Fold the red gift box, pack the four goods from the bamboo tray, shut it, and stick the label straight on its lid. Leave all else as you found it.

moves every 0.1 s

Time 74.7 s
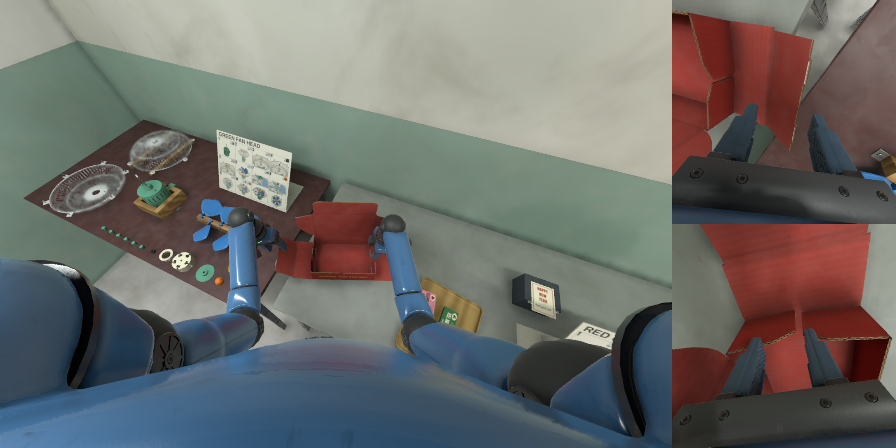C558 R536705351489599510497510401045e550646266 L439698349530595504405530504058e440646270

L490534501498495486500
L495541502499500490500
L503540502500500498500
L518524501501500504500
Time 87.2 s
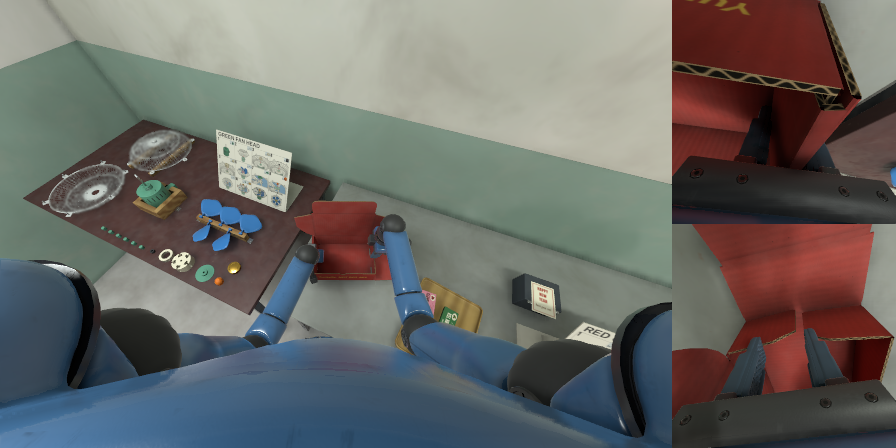C558 R536705351488599511498511401045e550646265 L474719351501591541400500503022e447649254

L499501499499499500500
hold
hold
hold
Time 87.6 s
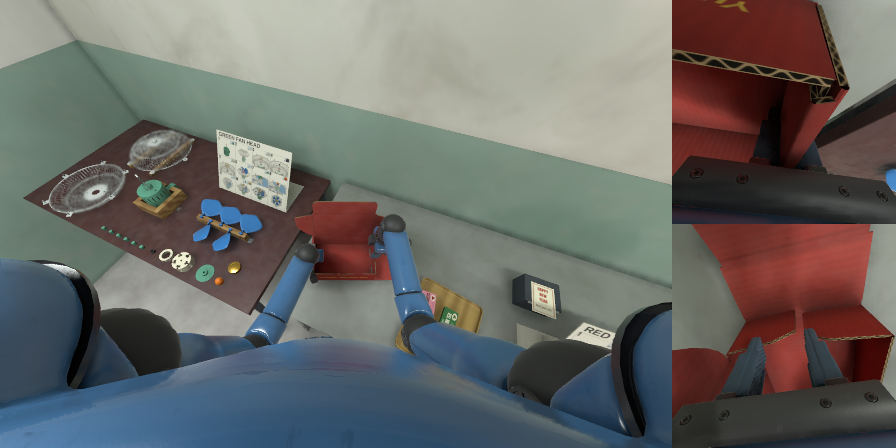C558 R536705351488599511498510401045e550646265 L474718351500592540400499501013e447649254

L501506500500501499497
L501511500
L501513500
L501517500
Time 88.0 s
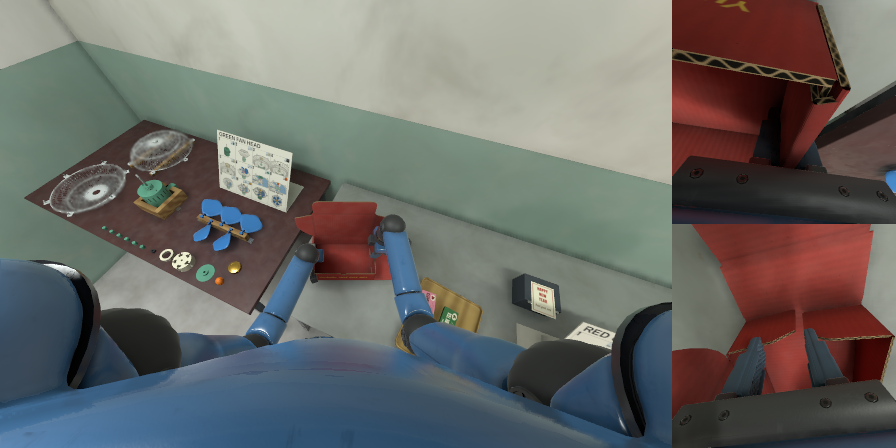C557 R536705352488599511498511401045e550646266 L474719352500592540400500501014e447649256

L501519500
L501521500
hold
hold
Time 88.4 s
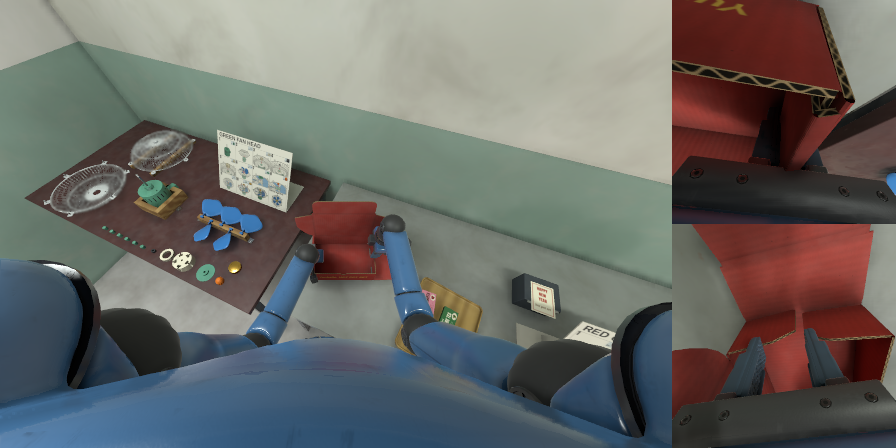C557 R536705352488599511498511401045e550646267 L474720352501592540400500501014e447649257

hold
L501519502504502500500
L501519504506502500510
L501519504506502500504
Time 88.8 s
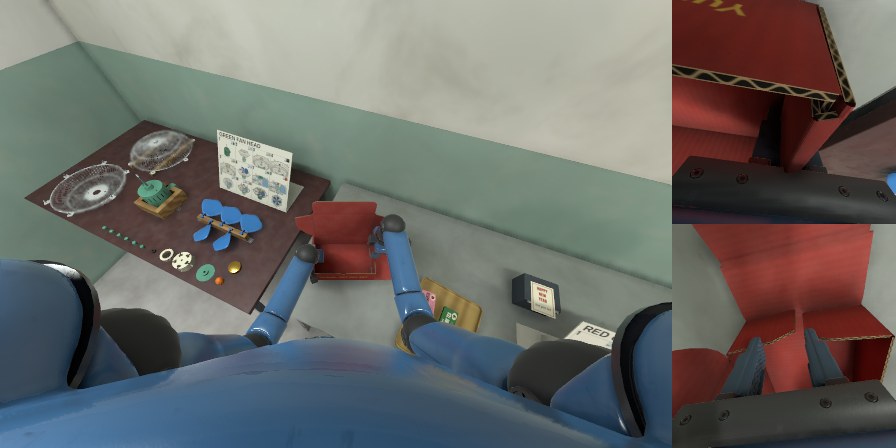C557 R536705352488599511498511401045e550646267 L474720352501591541400500501014e447649256

hold
hold
hold
L499518503505501502500
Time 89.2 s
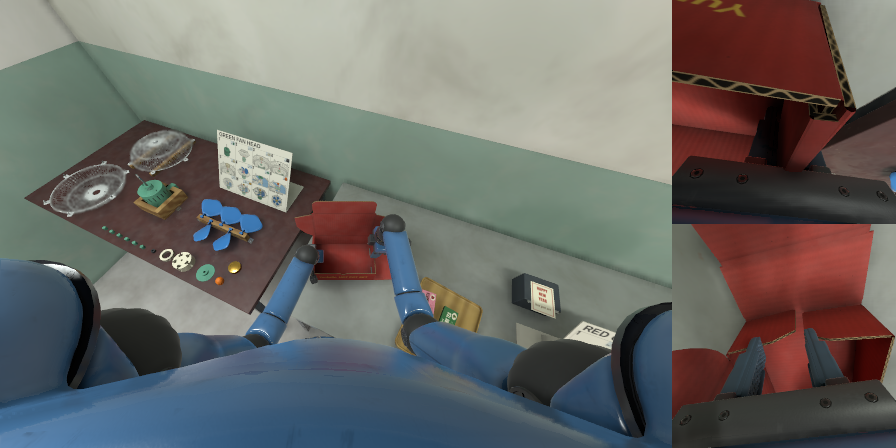C557 R536705352488599511498511401045e550646267 L474720352502591542400501503018e447649256

L498518503506500504500
L498518503
hold
hold
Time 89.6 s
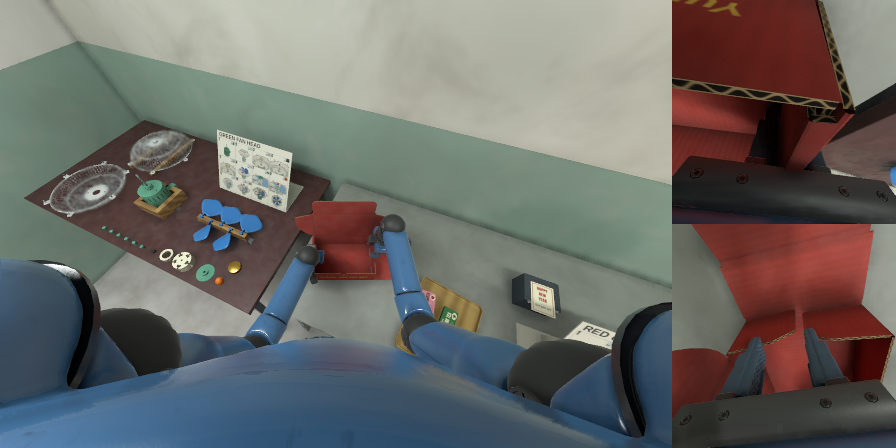C557 R536705352488599511498511401045e550646267 L474720353500590544400498504018e447649255

L498518503505499503516
L497516503506499504522
L496515504507499506500
L495514504507499509500
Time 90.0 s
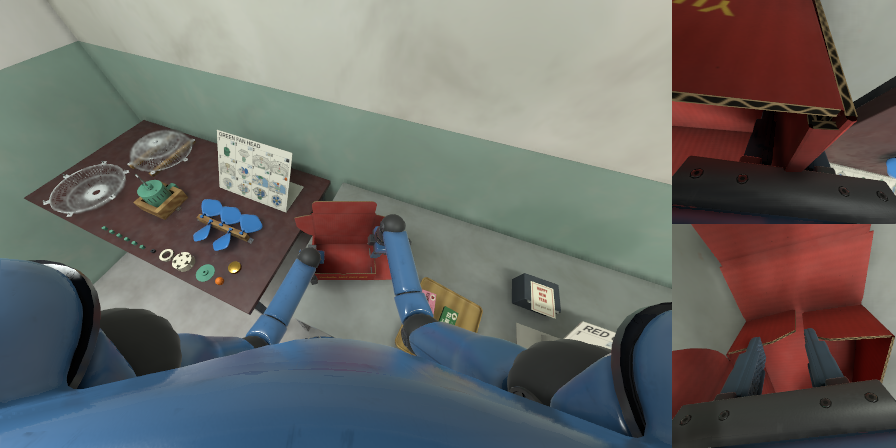C557 R536705352488599511498511401045e550646267 L473719353495588547400493504030e447649255

L496514504506499507500
hold
L498515502504499502500
hold
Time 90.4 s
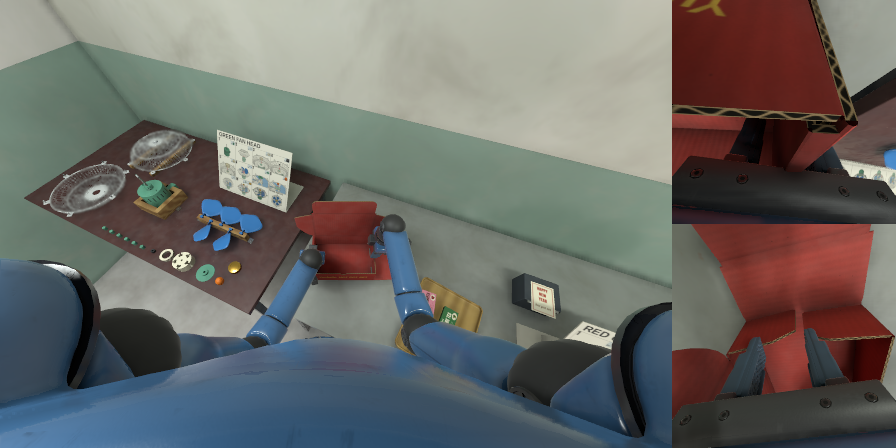C557 R536705352488599511498511401045e550646267 L473719353493587549401490504040e447649254

hold
hold
R499511498 L500513501501499498494
R497507498 L502510500499498494486
R497498498 L502508499497498494500
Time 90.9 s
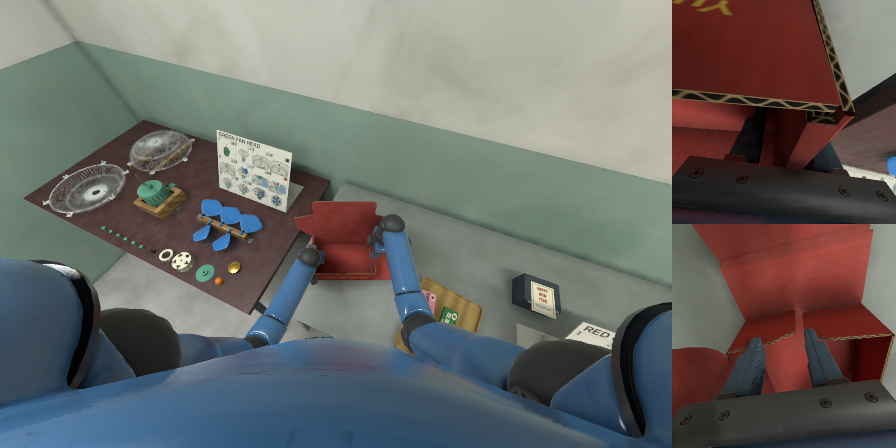C558 R535705351488599511498510401045e550645266 L473719352497589546400495504040e446649254

R501488497497502500505 L502507498496499494460
R511485498495511500500 L502506499497499497500
R522489498492521499500 L500505499498499499500
R527492498490527499500
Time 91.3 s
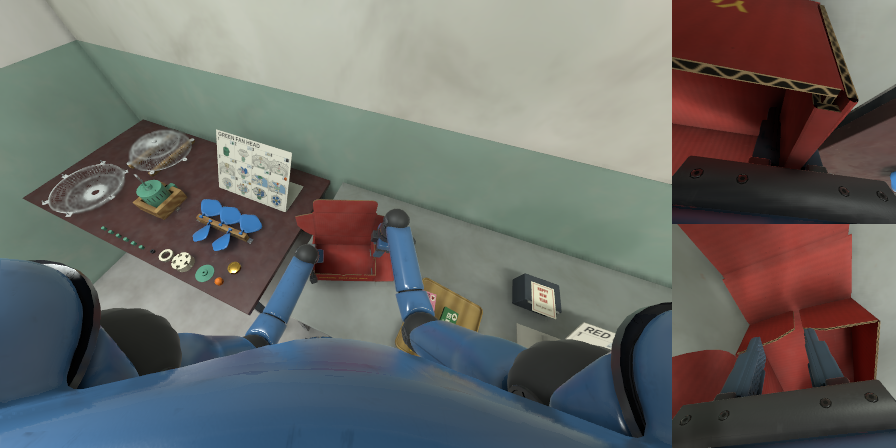C558 R540699349490599505481503402050e551645267 L474720351502591541400500503013e447649254

R528494497490529499508
R528496496490529499500
R527497496491529500500
R523498497494530503500
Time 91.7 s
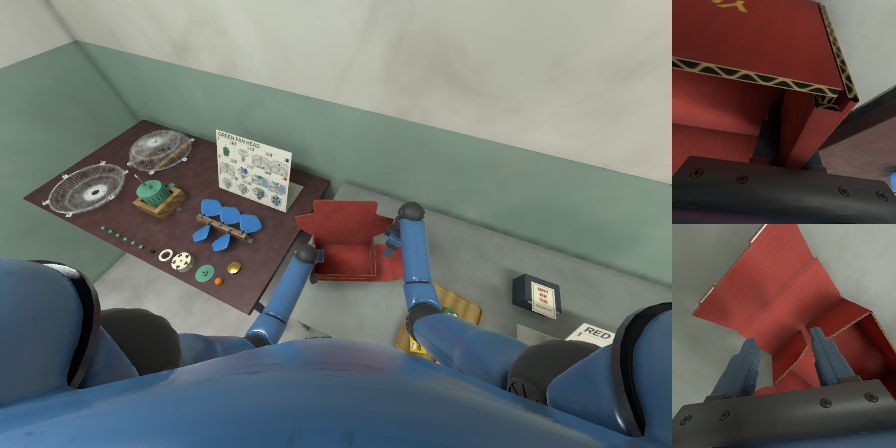C558 R551697347491599496445491417058e553644271 L474720351501591541400500503013e446649254

R520499498496530504500
R519501498497530505500
R519502498498530505500 L500505499
R519502498498530505500
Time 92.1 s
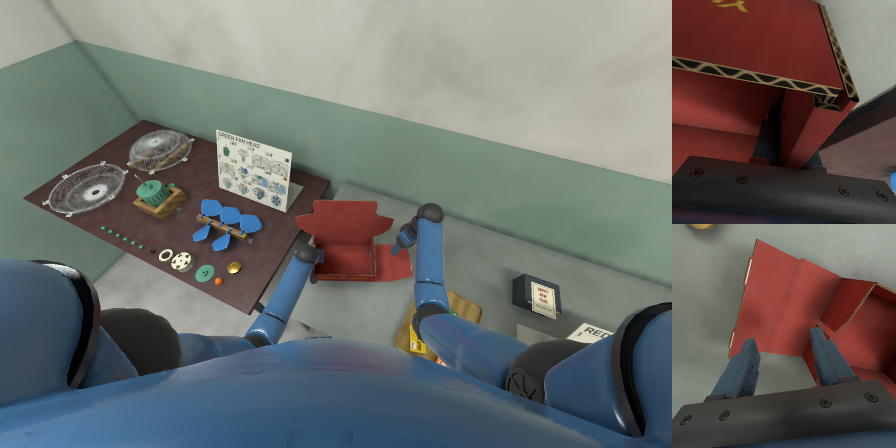C558 R560696346481598496415482451058e558644270 L474720351501591541400500503013e446649254

R519502499498530505500
R519502499498529505500
R518505499498526505500
R515519499498516510500
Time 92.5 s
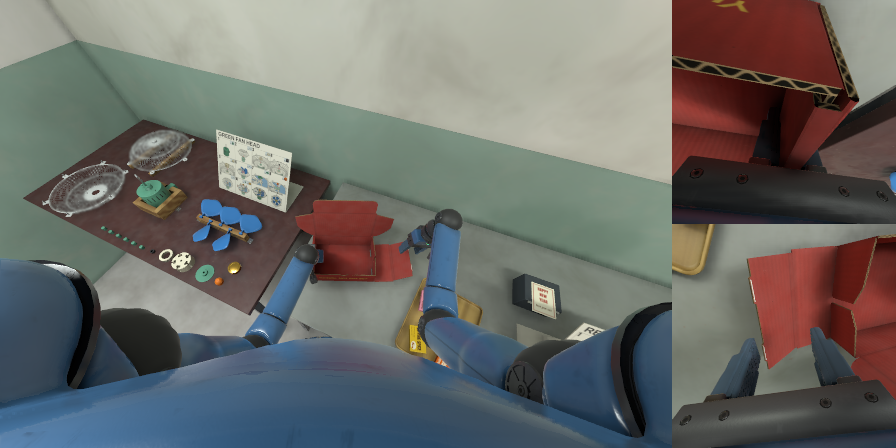C558 R569696346473596504404473498058e561644268 L474720351501591540400500503013e446649254

R510534500499505514500
R505541501500500510500
R498539500
R482523500501500496500
